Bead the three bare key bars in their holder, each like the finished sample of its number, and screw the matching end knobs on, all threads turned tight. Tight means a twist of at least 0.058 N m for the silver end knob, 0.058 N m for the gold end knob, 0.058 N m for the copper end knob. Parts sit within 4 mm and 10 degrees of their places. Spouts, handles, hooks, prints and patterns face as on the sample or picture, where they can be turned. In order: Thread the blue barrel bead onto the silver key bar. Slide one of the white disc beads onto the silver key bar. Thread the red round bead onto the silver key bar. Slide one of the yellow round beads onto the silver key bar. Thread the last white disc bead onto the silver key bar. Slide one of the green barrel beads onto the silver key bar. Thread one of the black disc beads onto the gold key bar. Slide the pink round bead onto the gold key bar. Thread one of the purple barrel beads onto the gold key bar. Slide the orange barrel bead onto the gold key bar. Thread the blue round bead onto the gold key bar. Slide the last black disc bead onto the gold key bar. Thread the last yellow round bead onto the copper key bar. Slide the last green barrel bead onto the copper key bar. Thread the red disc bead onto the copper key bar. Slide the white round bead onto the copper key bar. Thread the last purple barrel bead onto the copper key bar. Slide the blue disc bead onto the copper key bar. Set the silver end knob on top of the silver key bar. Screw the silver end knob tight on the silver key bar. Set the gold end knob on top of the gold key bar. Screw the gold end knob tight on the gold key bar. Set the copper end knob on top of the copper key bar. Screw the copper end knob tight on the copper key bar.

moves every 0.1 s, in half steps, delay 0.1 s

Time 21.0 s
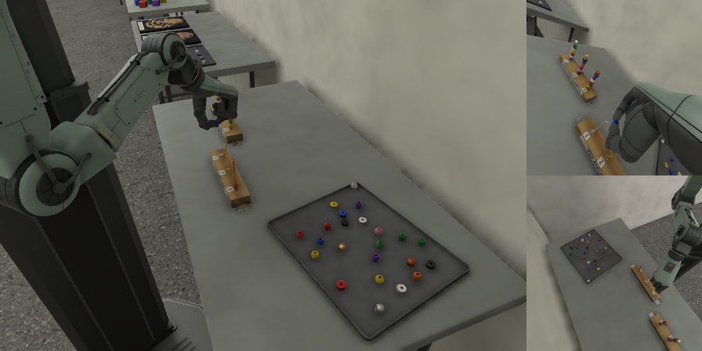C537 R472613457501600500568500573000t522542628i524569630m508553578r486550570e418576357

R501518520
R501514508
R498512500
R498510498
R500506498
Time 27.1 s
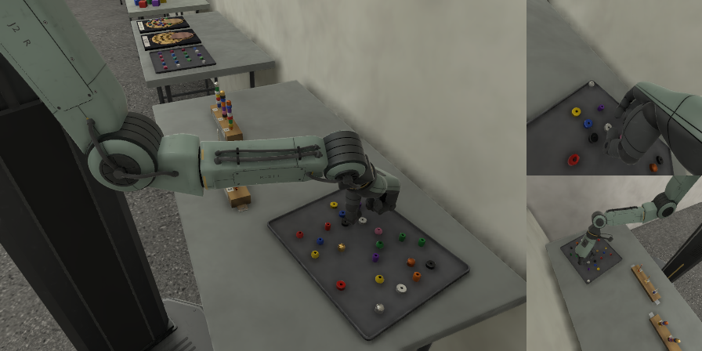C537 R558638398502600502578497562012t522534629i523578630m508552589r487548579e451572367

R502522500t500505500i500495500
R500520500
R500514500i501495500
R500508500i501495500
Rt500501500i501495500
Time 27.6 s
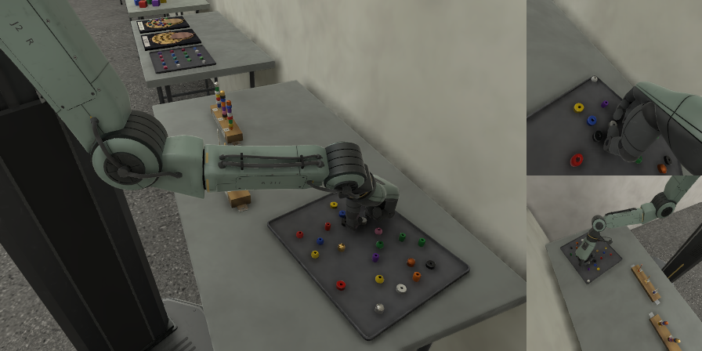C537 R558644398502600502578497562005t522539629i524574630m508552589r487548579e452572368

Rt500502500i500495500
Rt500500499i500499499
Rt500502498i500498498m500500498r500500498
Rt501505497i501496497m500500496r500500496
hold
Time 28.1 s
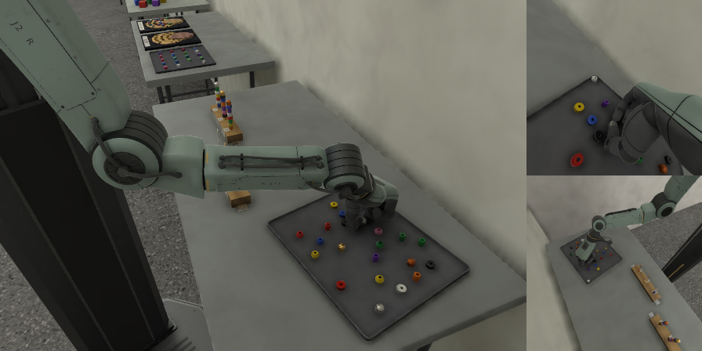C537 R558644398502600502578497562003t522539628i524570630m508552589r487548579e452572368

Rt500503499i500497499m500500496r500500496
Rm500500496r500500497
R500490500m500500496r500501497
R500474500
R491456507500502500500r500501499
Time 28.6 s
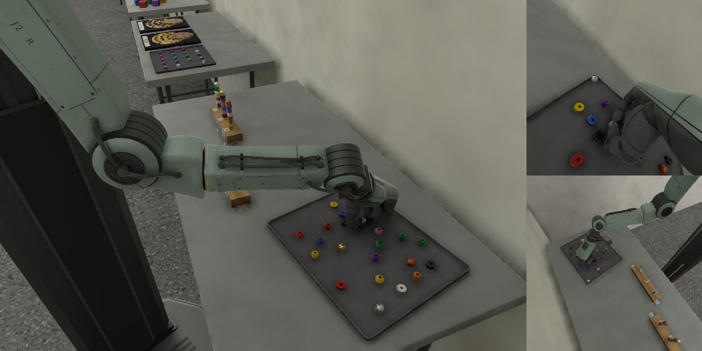C537 R558644398502600502578497562003t523539628i524570631m508553583r487548573e452572367

R478438515
R459432528500504500500
R441436542500506500500i501496498m500501499r500501499
R427444552500508502500t500504499m500501498r500501498
R423452557500508502500i501495498m500501497r500501497
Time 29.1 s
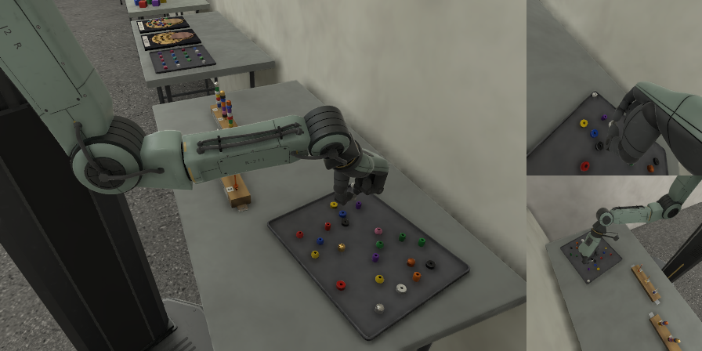C537 R550628404503600502580497560003t523539628i524570631m508553581r487550572e442574368

R420460559500508502500t500505498i501495497m500500497
R418468558500508502500t500506497i501494497r500501498
R416472560502508500500m500500498
R414474562502508500500t500507497
R416476560500508502500r500500499
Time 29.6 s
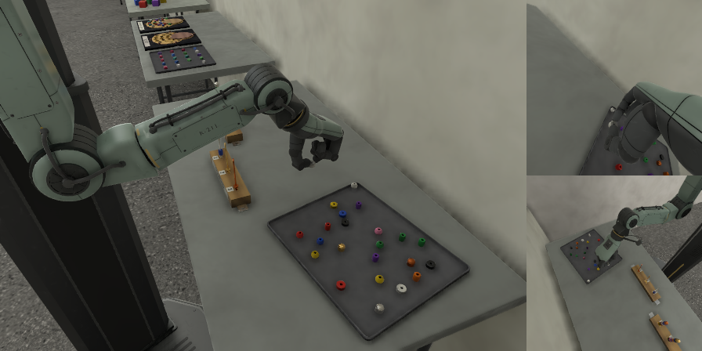C537 R528617420503600501585497553003t523539629i524569631m508553577r486552568e425576366

R416478560500508502500
R416484560502508502500
R418486560502508502500
R418488558502508500500
R418490558500508500500
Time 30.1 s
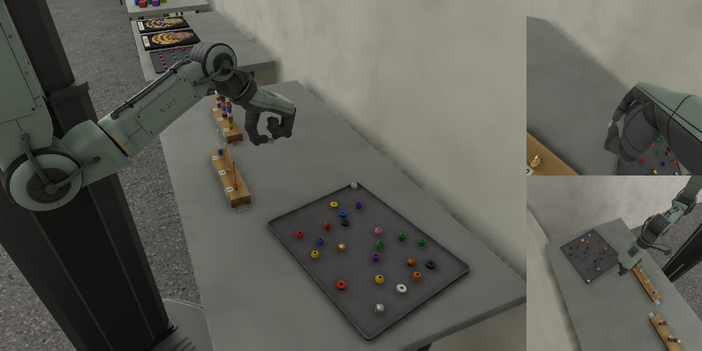C537 R504611437503600501589497545003t523539629i524569631m508554576r486552567e417576361

R418496558500508502500
R418498560502508502500
R420502559502508502500
R427508554500506502500
R438516545500506502500
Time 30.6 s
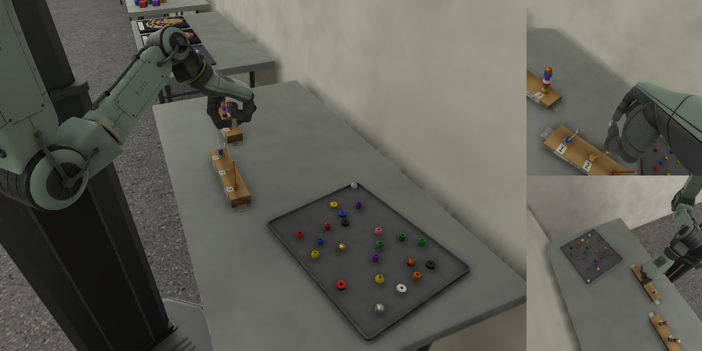C537 R482610453504600501593496537003t523539629i524569631m508554576r486552567e420576361

R459522530
R477522517
R491512507
Rt500504498i501496498
R500500500500500502500t500503499m500500502r500500502
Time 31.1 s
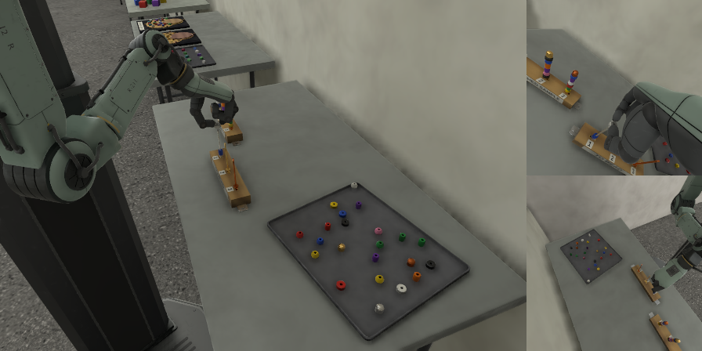C537 R472615460504600501594496535003t523539629i524569631m508554576r486552567e421576364

Rm500500503r500499503
Rr500499503
R502502500m500499502r500499502
R500510500
R500516500
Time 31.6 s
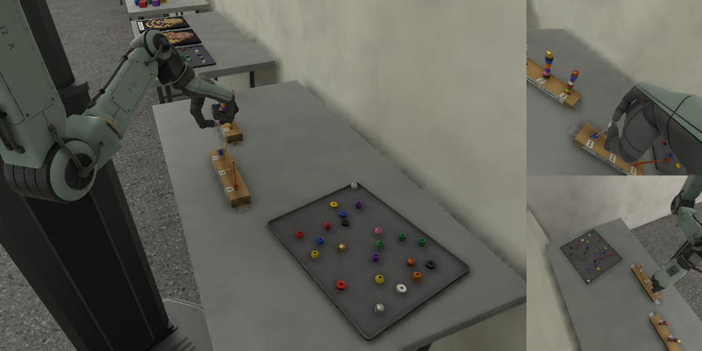C537 R472615460503600501594497535003t523539629i525569631m508553579r487550570e421576364

R500520500
R500520500
R500526500
R500534500
R500540500
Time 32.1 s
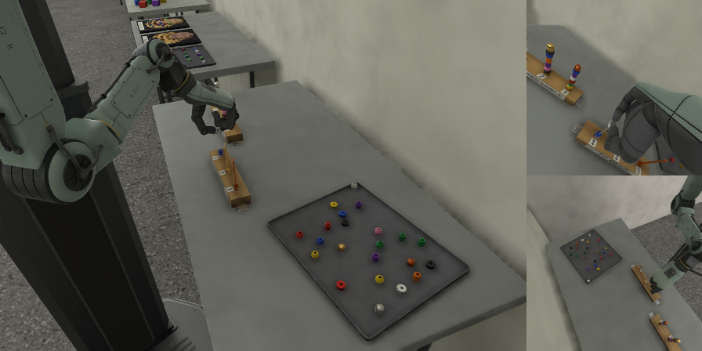C537 R472620460503600501594497535002t522539629i525569630m508553580r487550571e421576363

R500542500
R500536500
R500530500t500502499i500498499m500500501
R500522500t500501500i500499500m500500501
R500514500t500499500i500501500m500500499
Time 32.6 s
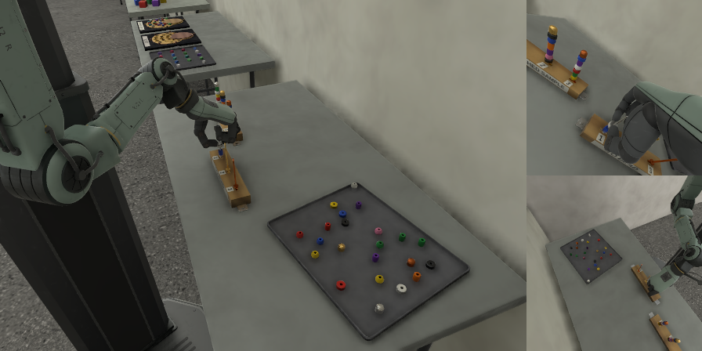C537 R472631460503600501594497535002t522539629i525569630m508553580r487550571e421576362

R500506500m500500499
Rt500498500i500502500
Rt500496500i499506500m500500504r500499504
Rt500496500i499507500m500500507r500499506
Rt500498500i499506500m500500507r500499506
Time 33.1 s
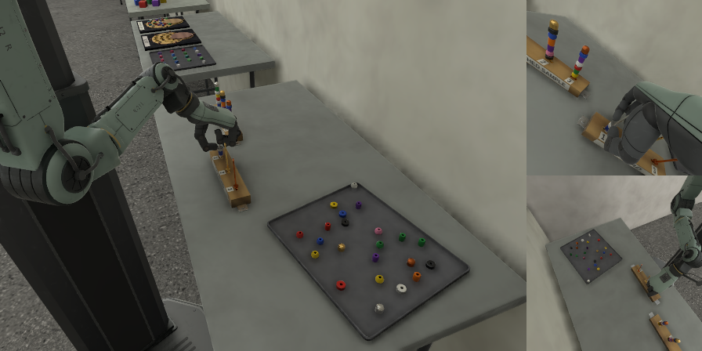C537 R472633460503600501594497535006t522537629i525572630m508552580r487550572e421576362

Rm500500505r500499504
R500496500m500500503r500499503
R500490500m500500502
R498474500r500500501
R500454500
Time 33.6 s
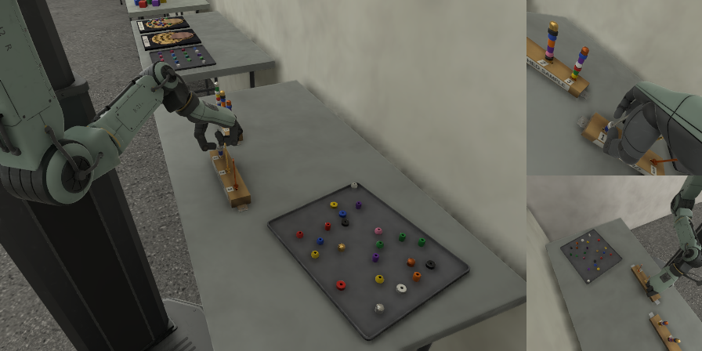C537 R472632460503600501594497535011t522535629i524577631m508552589r487548579e421576362

R500432500
R505422491500498500500
R524434463500492500500
R542456438500486502500
R552480425500482502500
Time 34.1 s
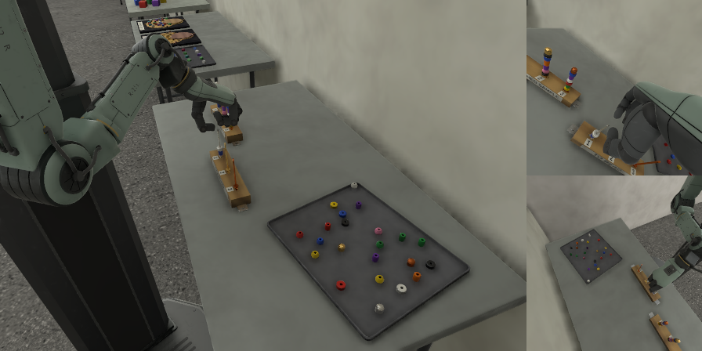C537 R474615457503600501593497537011t522535629i524577631m508552589r487548580e420576361

R552496423498482500500
R547506428498482498500
R544508434500484498500
R544510436500486500500
R544512436498486500500
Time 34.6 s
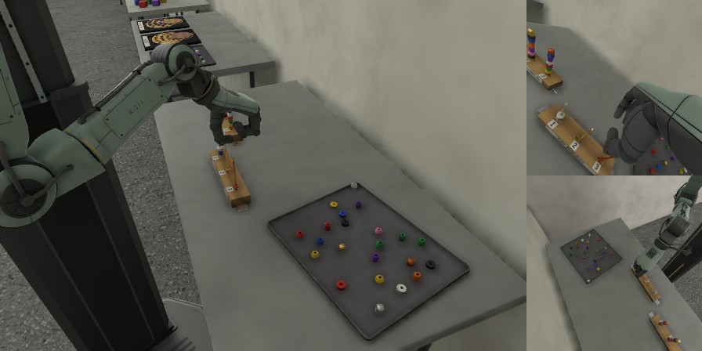C537 R486613439502600501586498551011t522535629i524578631m508552589r487548580e410575351

R542514436498484500500
R542516436498484500500
R542518436498486500500
R542520438498486500500
R544522436498484500500
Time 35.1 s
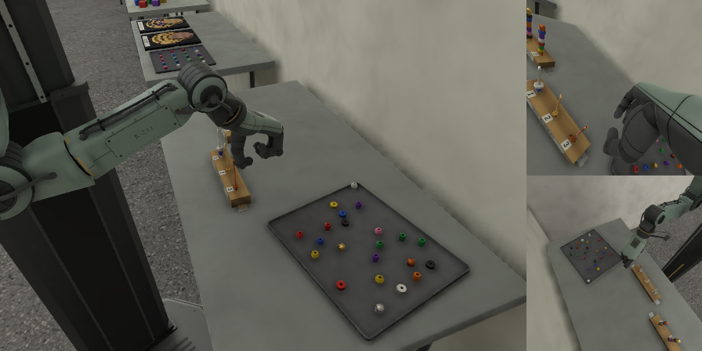C537 R499617419501600501577499564011t522535629i524578631m508552589r487548580e404574356

R547526432498484500500
R549528429498482500500
R550536425498482500500
R552544423498482500500
R547552430498484500500
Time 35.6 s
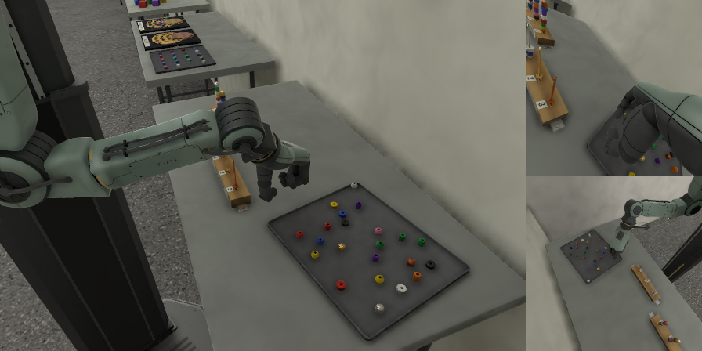C537 R512625400500600501565499576011t522535629i524578631m508552589r487548580e411576364

R539554443498486500500
R524548465498490500500
R511538483
R503520494
R500506500
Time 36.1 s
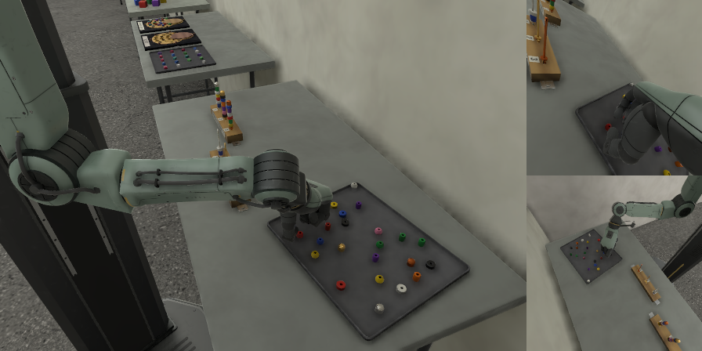C537 R521638387500600501556499583011t522535629i524578631m508552589r487548580e422576365

hold
hold
R503508505
R505518509t500502500i500498500
R503524507t500505500i500495500
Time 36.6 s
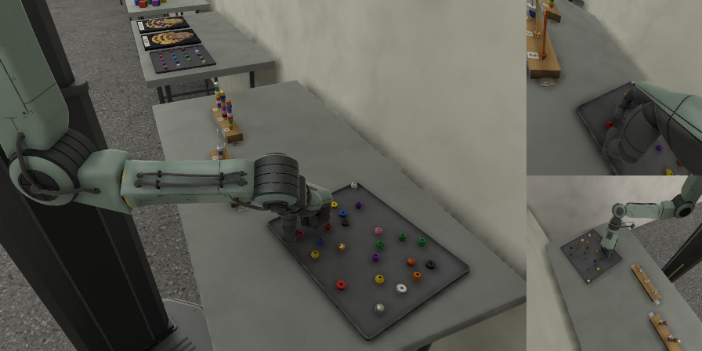C537 R521640388500600500557500582011t522535629i524578631m508552589r487548580e423576365

R500524502
R500516500i500495500
R500510500i500495500
Rt500501500i500495500
Rt500499500i500499500
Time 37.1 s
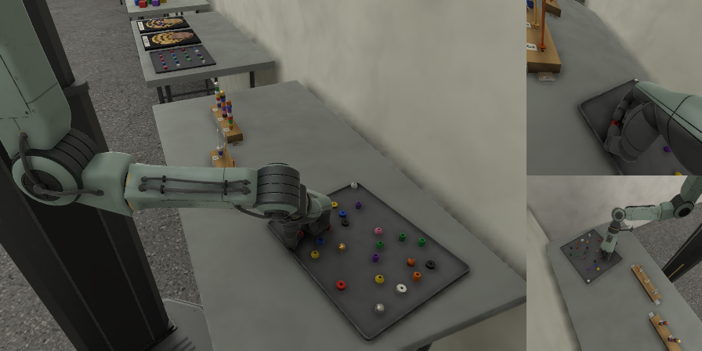C537 R522645389500600500557500582003t522540629i524571631m508552589r487548580e423576365

Rt500501499i500499499r500500499
Rt501503498i501498498m500500496r500500497
Rr500500496
Rt501504499i501496499m500500496
Rt500503499m500500496r500500497
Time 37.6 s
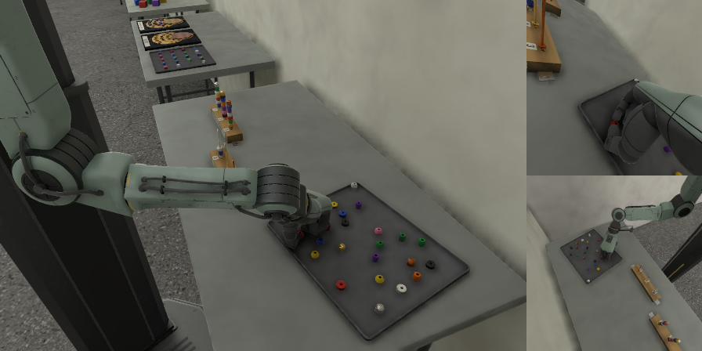C537 R522645389500600500557500582001t522540628i525569630m508552586r487548577e423576365

Rm500500496r500500497
R500496498t500503499m500500496r500500497
R500484498m500500497r500501497
R500468502t501504499m500501497r500501497
R492448513500502500500
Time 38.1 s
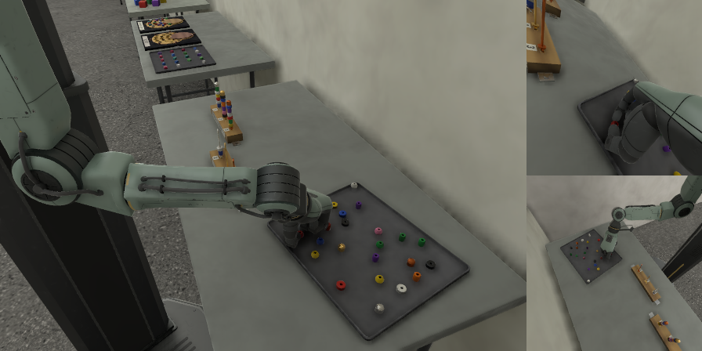C537 R522644388500600500557500582001t522540628i525568631m508552580r487549572e423576365

R482434524500506500500i500496498r500501498
R469432542500510502500
R459436558500512502500
R453444568500514500500
R450452573502516500500
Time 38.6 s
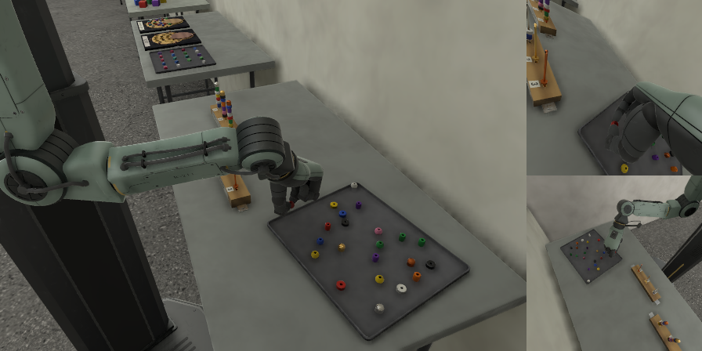C537 R515627397500600499562500578001t522540629i524568631m508553578r487550569e415576364

R448462573502516500500
R451468571502516500500
R453474570502516500500
R454478566502514500500
R454480564502514500500
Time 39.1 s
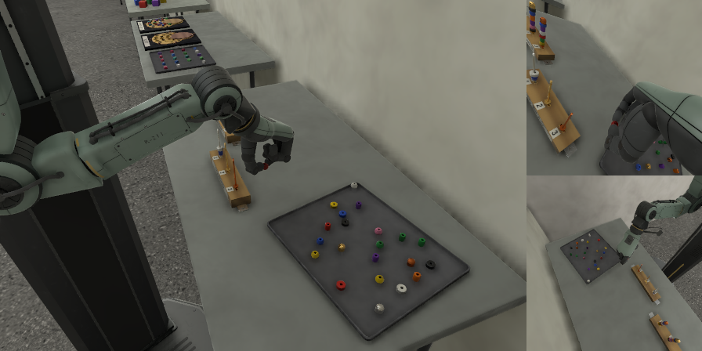C537 R502616417500600499574500568001t522540629i524568631m508553578r487550569e406575358

R456482566502514500500
R456486566500514502500
R456488566500516502500
R455490568502516500500
R453492568502514500500
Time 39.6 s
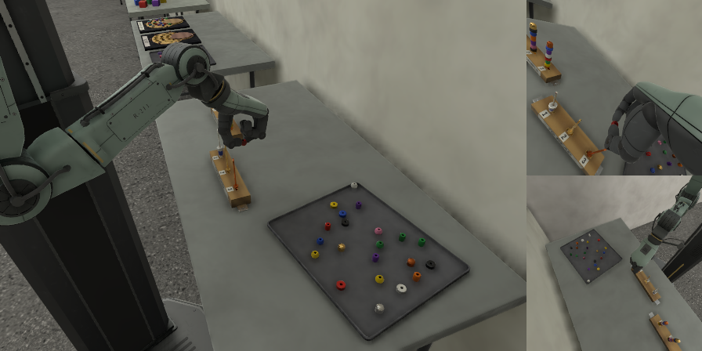C537 R489612435500600499583500556001t522540629i524568631m508553578r487550569e411575353

R449494571502516502500
R448500573502516502500
R453508570500514500500
R461514559500512500500
R474520539502508502500
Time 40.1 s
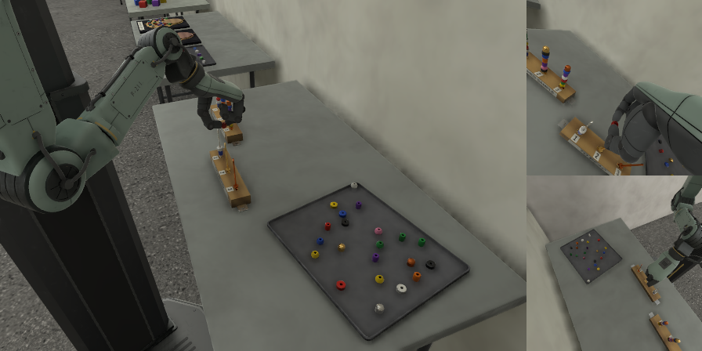C537 R476611454501600500590499544001t522540629i524568631m508553578r487550569e420576360

R485522520502504502500
R493512507
hold
R500500500
hold
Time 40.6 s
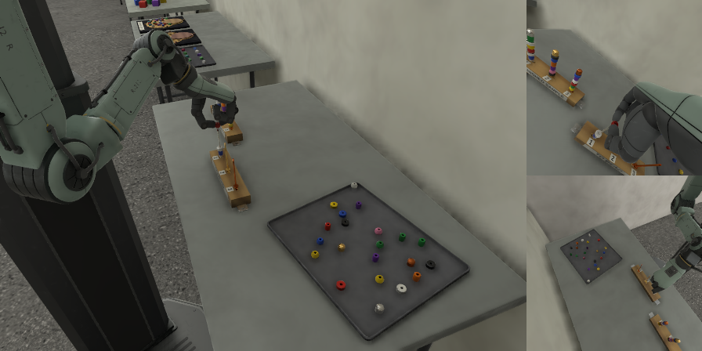C537 R472615460500600500592500540001t522540629i524568631m508553578r487550569e421576364

hold
R500504502
R499510504
R500512502
R500512500
R500516500
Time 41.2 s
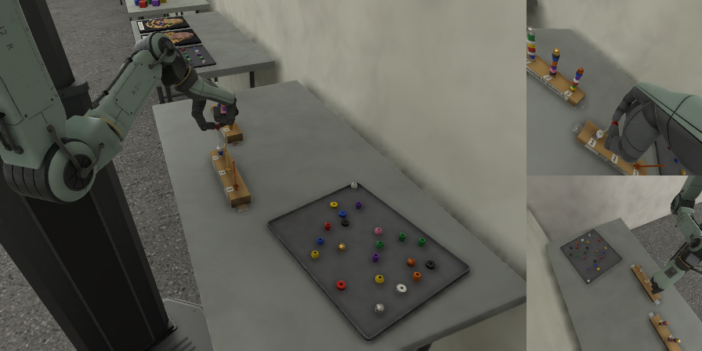C537 R472617461500600500592500540001t522540629i524568631m508553578r487550569e421576364

R500522500
R500532500
R500540500
R502540500
R500536500t500503499i500497499r500501500
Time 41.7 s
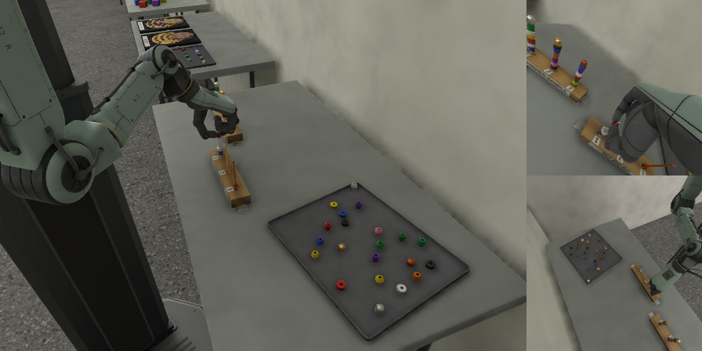C537 R471625461500600500592500540001t522540629i524568631m508553578r487550569e421576363

R500528500500502500500t500501500i500499500r500501500
R500520500t500499500i500501500r500499500
R500510500r500499500
Ri500501500
Rt501499500i500502500
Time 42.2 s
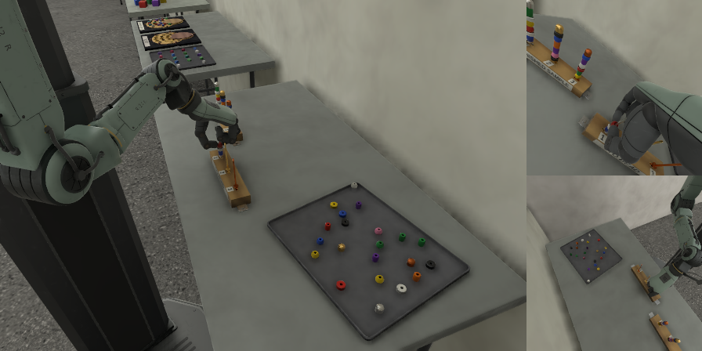C537 R472631461500600500592500539003t522539629i524569631m508553578r487550569e421576362

Rt500496500i499504500
Rt500493500i499509499m500499504r500499504
Rt500495500i499506500m500500507r500499507
Rt500499500m500499508r500499507
R500498500t500502500m500500506r500500506
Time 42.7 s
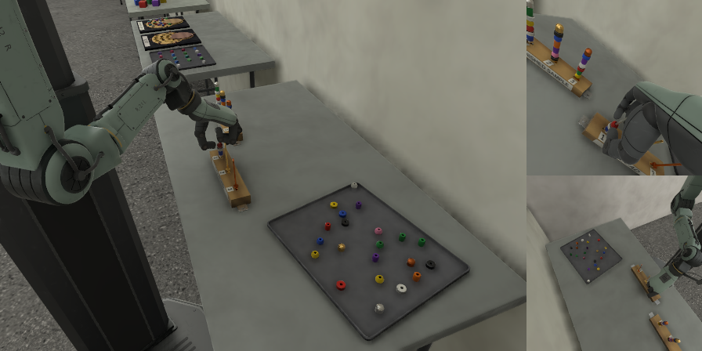C537 R472631461500600500592500539013t522533629i523577630m508553582r487549573e421576362

R500496500m500500504
R500486500
R500470500m499500502r500500501
R500450500
R500428500m500500501
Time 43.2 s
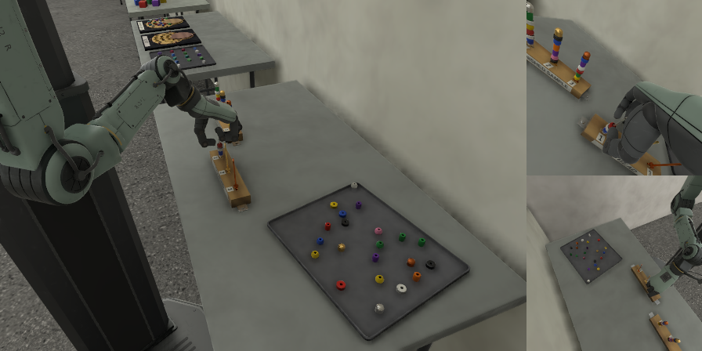C537 R472628461500600500592500539011t522535629i523577631m508552589r487549579e421576362

R511426483500502500500
R534446451500506500500
R551470421498510500500
R557490407498512500500
R559502406500514500500
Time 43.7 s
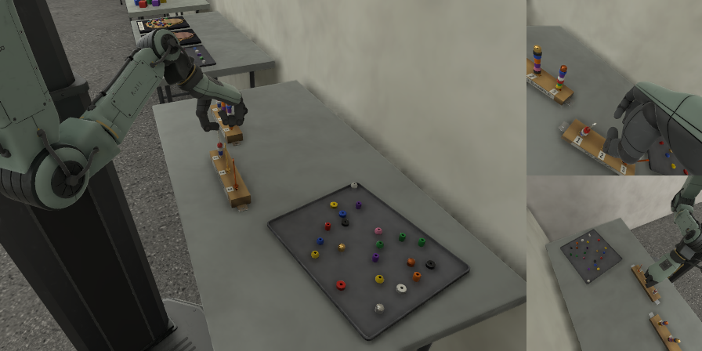C537 R478613451500600500594500535011t522535629i523577631m508552590r487549579e419576359

R559508408500514500500
R559512408498514498500
R559514408498514498500
R559516408498512498500
R556518409498512498500
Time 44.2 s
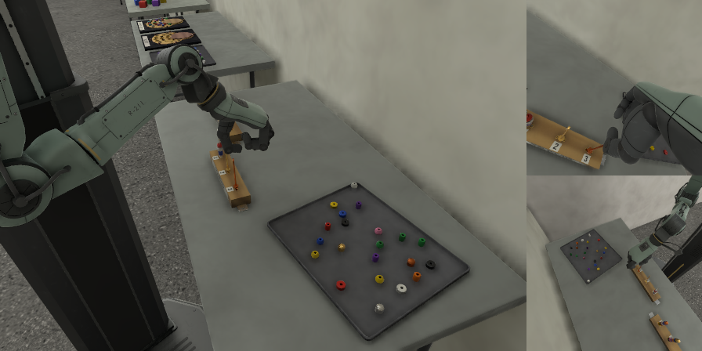C537 R492614428499600501597500525011t522535629i523577631m508552590r487549579e409575351

R556522411498514498500
R558526412498514498500
R558528410498512500500
R558530410498512498500
R556534411498514498500
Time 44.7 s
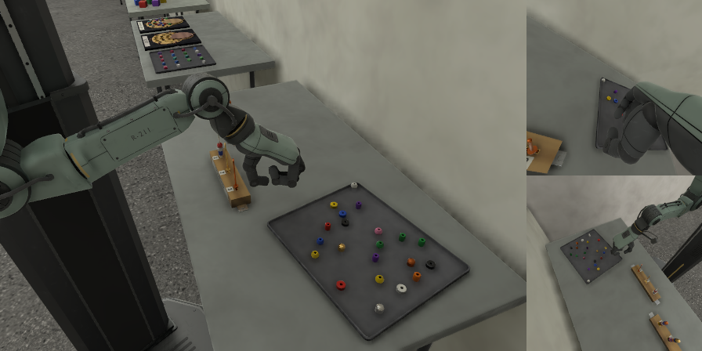C537 R509620401499600501599501512011t522535629i523577631m508552590r487549579e403574356

R556542411498514498500
R553546419498512498500
R545550430498510500500
R535552445498508500500
R521546467
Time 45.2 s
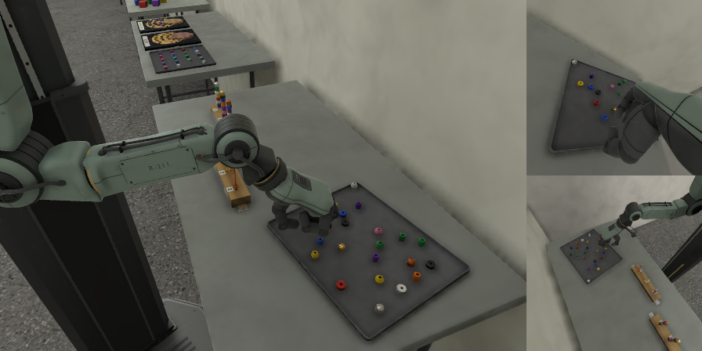C537 R523632379499600501600501501011t522535629i523577631m508552590r487549579e408575363

R510534485498502498500
R505516497498502498500
hold
hold
R506510499
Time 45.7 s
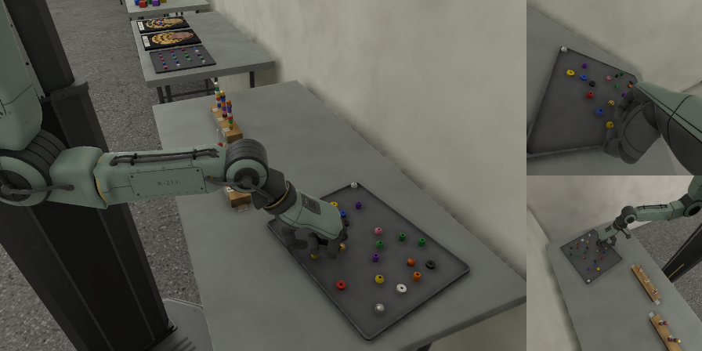C537 R527639374500600500600500499011t522535629i523577631m508552590r487549579e411576364

R510518498t500501500i500498500
R506524499t500505500i501495500
R502524500i501495500
R500518500i501495500
R500510500i501495500
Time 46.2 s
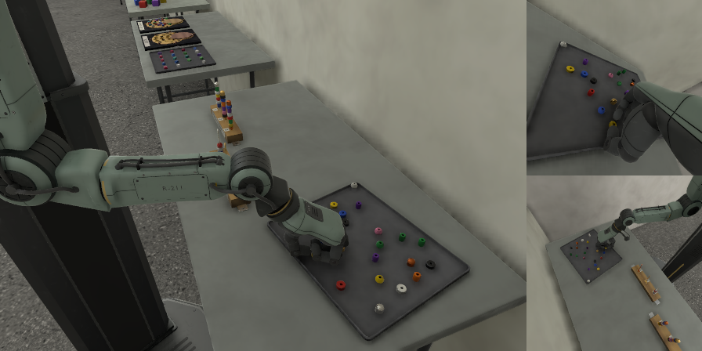C537 R528644374500600500600500499005t522539629i524573631m508552590r487549579e412576364

Rt500501500i501495500
Rt500497499i500499499
Rt500500498i500498498m500500498r500500499
Rt501502498m500499496r500500496
Rt500504499i500497499
